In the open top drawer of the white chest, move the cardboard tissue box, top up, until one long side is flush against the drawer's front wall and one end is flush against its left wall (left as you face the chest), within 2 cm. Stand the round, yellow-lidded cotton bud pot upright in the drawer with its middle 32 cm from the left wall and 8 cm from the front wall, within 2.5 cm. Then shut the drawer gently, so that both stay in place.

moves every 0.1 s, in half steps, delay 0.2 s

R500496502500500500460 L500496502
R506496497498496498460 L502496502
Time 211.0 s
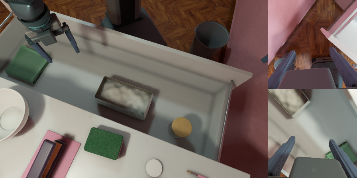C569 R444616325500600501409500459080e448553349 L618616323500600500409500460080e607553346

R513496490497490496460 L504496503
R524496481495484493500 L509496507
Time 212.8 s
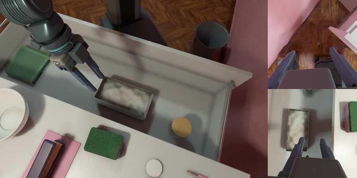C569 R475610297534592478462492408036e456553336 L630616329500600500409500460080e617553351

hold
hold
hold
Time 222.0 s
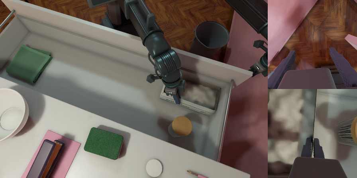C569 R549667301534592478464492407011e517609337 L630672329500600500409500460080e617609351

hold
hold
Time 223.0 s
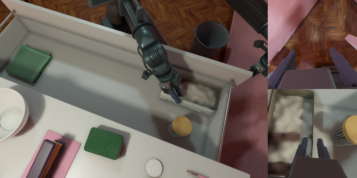C569 R548660301550580467461487409022e508609345 L630672329500600500409500460080e617609351

R458476455502524482540
R452492442511528488540
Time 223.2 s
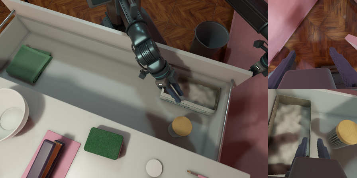C569 R547655300558572462458487410022e503609347 L630672329500600500409500460080e617609351

R454508440516528496530
R465522446519524506500
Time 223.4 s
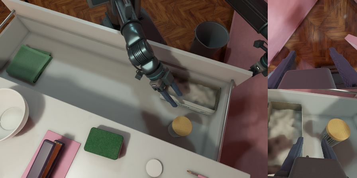C569 R543652296559568457450490414050e499609346 L630672329500600500409500460080e617609351

R482534460522516515500
R499542476523508521500
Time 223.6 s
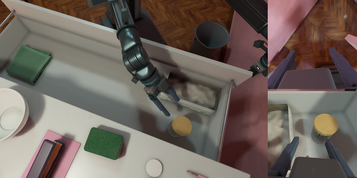C569 R538653289556570455441496420062e496609341 L630672329500600500409500460080e617609351

R508540487522502525500
R509534491520500526500
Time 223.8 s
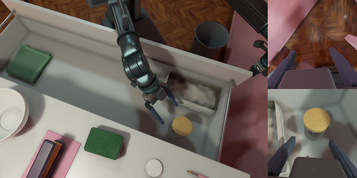C569 R535656285551574456436499423079e498609334 L630672329500600500409500460080e617609351

R507524495517500520500
R506514497512500513500
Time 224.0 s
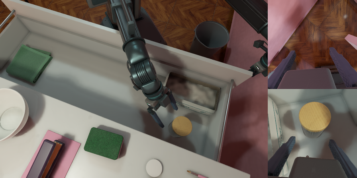C569 R536662282542584464435500424080e503609329 L630672329500600500409500460080e617609351

R502506500507500507500
hold
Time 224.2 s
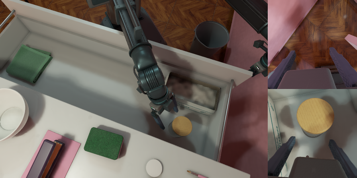C569 R537665281535589470434500424080e508609324 L630672329500600500409500460080e617609351

R500496502
hold
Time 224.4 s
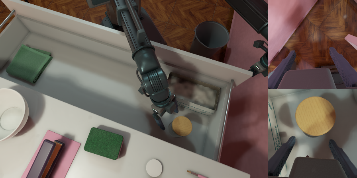C569 R537666281532590472434500425080e510609322 L630672329500600500409500460080e617609351

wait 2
R509496493
R520496485
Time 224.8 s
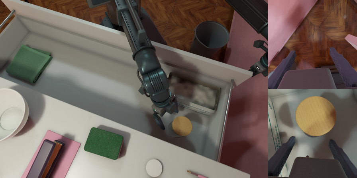C569 R537666281532591472434500424080e510609322 L630672329500600500409500460080e617609351

R527496478
R530496472
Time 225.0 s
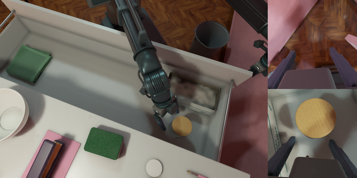C569 R539666280532591472434500424080e510609321 L630672329500600500409500460080e617609351

R534496469
R534496471500498500500
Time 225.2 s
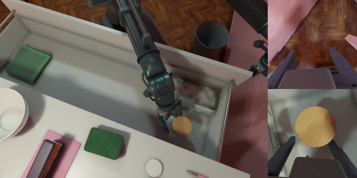C569 R542666277532591472434500425080e513609319 L630672329500600500409500460080e617609351

R527496478
R520496485
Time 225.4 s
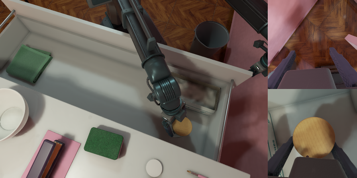C569 R545667274532591472434500425080e517609315 L630672329500600500409500460080e617609351

R511494492
hold
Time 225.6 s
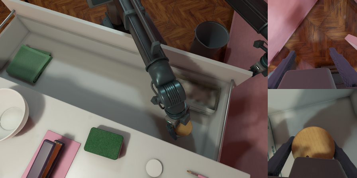C569 R549667271532591473435500424080e520609312 L630672329500600500409500460080e617609351

hold
R498496500498500500497
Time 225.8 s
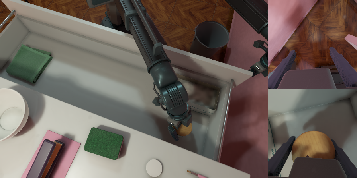C569 R550667270532591473435500424080e521609311 L630672329500600500409500460080e617609351

hold
R500496502500500500500
hold
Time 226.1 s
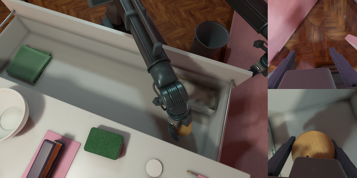C569 R550667270532591472435500424080e521609311 L630672329500600500409500460080e617609351

R498496502500500500497
hold
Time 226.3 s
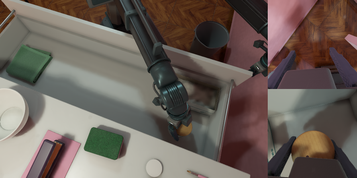C569 R550667270532591472435500424077e521609311 L630672329500600500409500460080e617609351

R500496500500500500497
R500496500
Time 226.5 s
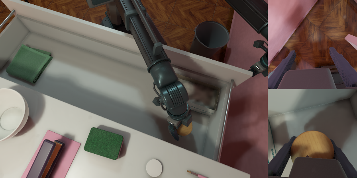C569 R550667270532591472435500424074e521609311 L630672329500600500409500460080e617609351

hold
hold
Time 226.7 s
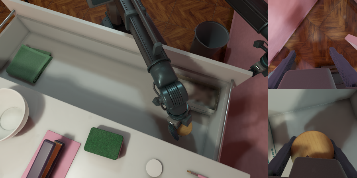C569 R550667270532591472435500424074e521609311 L630672329500600500409500460080e617609351

R498490502 L498492502
R498478502e500484500 L498480502e500484500
R500466502e500472498 L500468500e500472498
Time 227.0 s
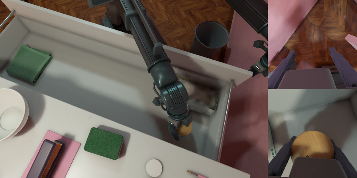C569 R550667270532591472435500424073e521609311 L630672329500600500409500460080e617609351

R500466500e502470498 L500466500e502470498
R500476500e502482498 L500478502e500482500
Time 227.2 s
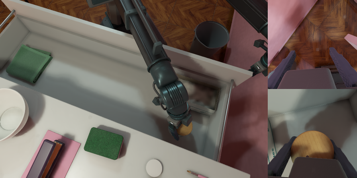C569 R550665270532591472435500424073e521608311 L630671329500600500409500460080e617608351

L498490502
hold
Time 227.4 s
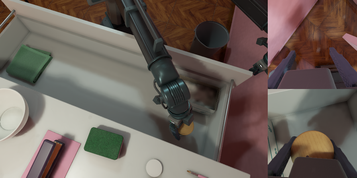C569 R550662270532591472435500424073e521605311 L630668329500600500409500460080e617605351

hold
hold
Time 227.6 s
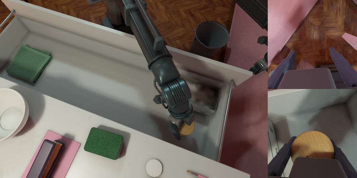C569 R550661270532591472435500424073e521604311 L630667329500600500409500460080e617604351

R485496512500498500500
R469496524500496500500
R452494537500494500500
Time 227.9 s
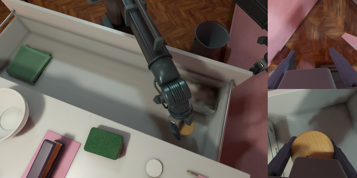C569 R550661270532591472435500424073e521604311 L630667329500600500409500460080e617604351

R440496546500492500500
R429496556500492500500
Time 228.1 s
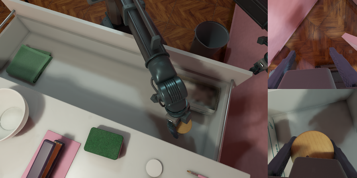C569 R548661272532591473436500423073e518604313 L630667329500600500409500460080e617604351

R423496559500490500500
R421496561500490500500
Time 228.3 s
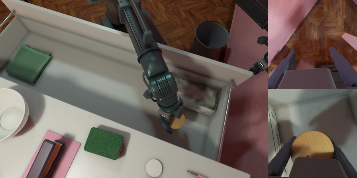C569 R540661277533591474438500421073e512604318 L630667329500600500409500460080e617604351

R424496563500490500500
R429496570500490500500
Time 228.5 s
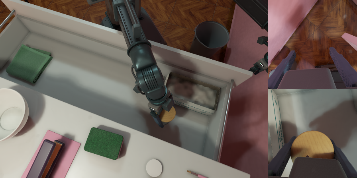C569 R532661284534591475441500419073e504604324 L630667329500600500409500460080e617604351

R440496577500492500500
R459496586500494502500
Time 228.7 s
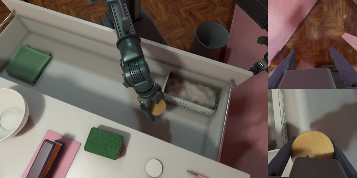C569 R524661291535590476444500417073e496604330 L630667329500600500409500460080e617604351

R478496592500496502500
R496496589
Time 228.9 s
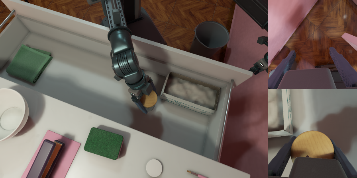C569 R517661299536590477447500415073e489604338 L630667329500600500409500460080e617604351

R509496580
R512496559
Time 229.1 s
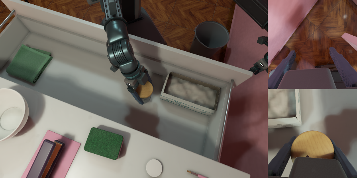C569 R515661306536590478448500414073e487604347 L630667329500600500409500460080e617604351

R508496541
R505496522
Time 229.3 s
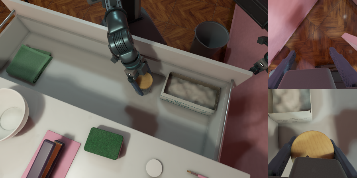C569 R515661316536590478449500414073e487604356 L630667329500600500409500460080e617604351

hold
hold
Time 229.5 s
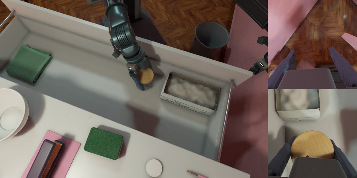C569 R516661321536591478449500414073e488604360 L630667329500600500409500460080e617604351

hold
R498498500 L500498502
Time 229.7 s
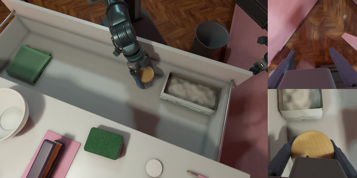C569 R516661323536591478449500414073e488604361 L630667329500600500409500460080e617604351

R498506502e498510498 L500506500e502510500
R500520502e498524498 L500520500e500524500
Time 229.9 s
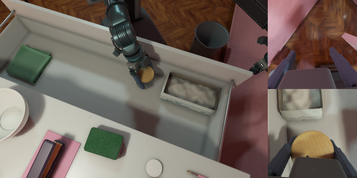C569 R516661323536591478449500414073e488604361 L630667329500600500409500460080e617604351

R500528502e500532498 L500528500e500532500
R500524500e498528498 L500524502e500528500
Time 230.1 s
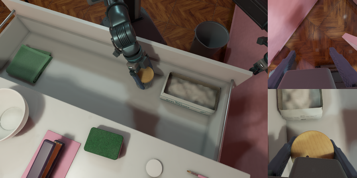C569 R516662323536591478449500414073e488605361 L630668329500600500409500460080e617605351

hold
L498498502
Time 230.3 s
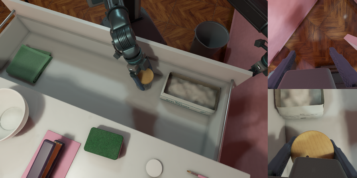C569 R516665323536591478449500414073e488608361 L630671329500600500409500460080e617608351

R498496502500500500500
hold
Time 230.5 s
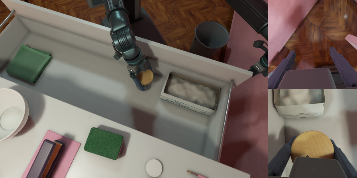C569 R516667323536591478449500414074e488610361 L630673329500600500409500460080e617610351

hold
R500498500500500500507
hold
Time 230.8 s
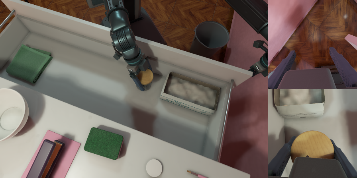C569 R516667323536591478449500414073e488610361 L630673329500600500409500460080e617610351

hold
hold
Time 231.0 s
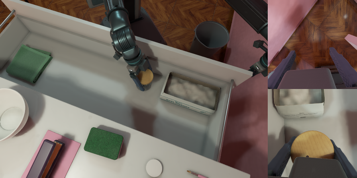C569 R516667323536591478449500414073e488610361 L630673329500600500409500460080e617610351

hold
hold
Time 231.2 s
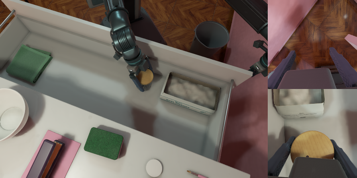C569 R516667323536591478449500414080e488610361 L630673329500600500409500460080e617610351

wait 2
R500496502
R500490502e498494500 L500490500e500494500
R500478500e500482498 L500478500e500482500
R498464500e500468498 L500464502e500468500
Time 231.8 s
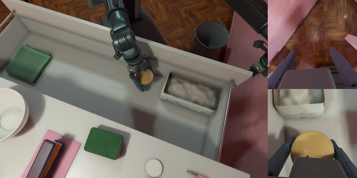C569 R516667323536591478449500414080e488610361 L630672329500600500409500460080e617610351

R498452502e498460500 L500452502e500460500
R500444502e494456503 L500444502e500456500
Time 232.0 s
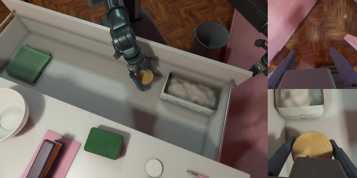C569 R516664323536591478449500414080e488608361 L630670329500600500409500460080e617608351

R500438502e494456503 L498438502e500456500
R500440500e494456503 L498438502e500456500
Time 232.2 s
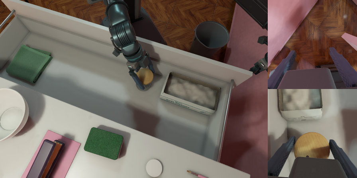C569 R516659323537590478449500414080e488603361 L630665329500600500409500460080e617603351

R500444502e498456500 L500440500e500456500
R500444502e498456500 L500438500e500456498
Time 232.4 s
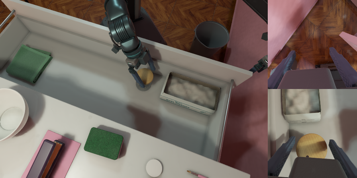C569 R516654323538590477449500414080e487598361 L630660329500600500409500460080e617598351

R500444502e500456500 L500440502e500456500
R498444502e498456500 L498438502e500456500
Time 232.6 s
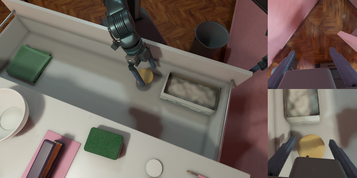C569 R516649323538590478449500414080e487593361 L630655329500600500409500460080e617593351

R500442502e498456500 L500438500e500456500
R500444500e498456500 L500440500e500456500
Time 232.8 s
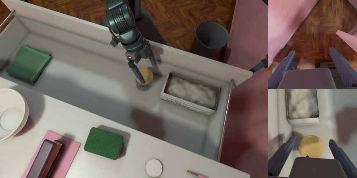C569 R516644323538590478449500414080e487588361 L630650329500600500409500460080e617588351

R500444500e500456498 L498440502e500456500
R500444502e498456500 L498440502e500456500
